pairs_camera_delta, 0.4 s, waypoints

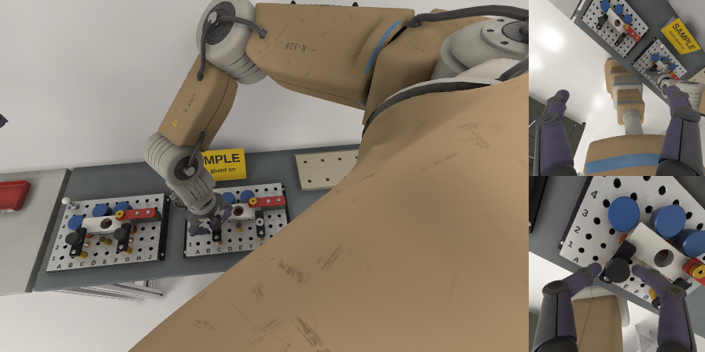R -132 128 657, 1 49 87, 79 -53 29, 40, tips 0 -29 146, 0 28 146. L -343 -15 235, 0 50 87, 66 -65 38, 126, tips 0 75 146, 0 -74 147. Base. Head -49 60. Camera 724, 0 -50 -87

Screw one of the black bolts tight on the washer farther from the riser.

R: position x=+0 y=+0 z=+1 rotation rx=+0.0 ry=-26.8 rz=-47.8 grip=+1 thumb thumb_x=+0 thumb_y=-1 thumb_z=-1 index index_x=+0 index_y=+0 index_z=+0 | L: position x=+1 y=+0 z=+0 rotation rx=+0.1 ry=+0.0 rz=+0.0 | base forward=+0 left=+0 turn_left=+0.0
